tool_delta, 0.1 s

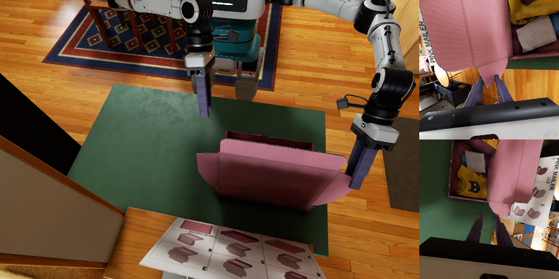R -38 568 414, 3 86 -51, -18 -50 -85, 31. L 349 633 218, -15 78 -61, 15 63 77, 33. Base. Camera 903, -4 87 49, 100 5 0

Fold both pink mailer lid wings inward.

R500500500 L501515490495502500494 B500500500
